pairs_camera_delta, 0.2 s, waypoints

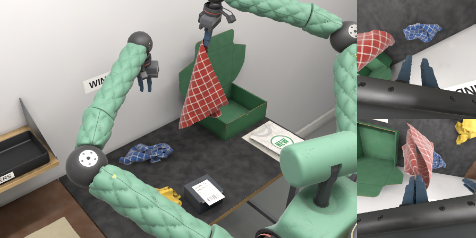R 110 -298 1544, -12 76 63, -43 54 -73, 2. L -127 -120 1545, 4 69 72, -100 -4 9, 20. Base. Camera 1223, -2 -81 -59

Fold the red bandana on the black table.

R: position x=+0 y=+0 z=+0 rotation rx=+0.0 ry=+0.1 rz=+0.0 grip=-2 | L: position x=-1 y=+0 z=+1 rotation rx=-0.1 ry=+0.0 rz=+0.0 grip=-9 | base forward=+0 left=+0 turn_left=+0.0
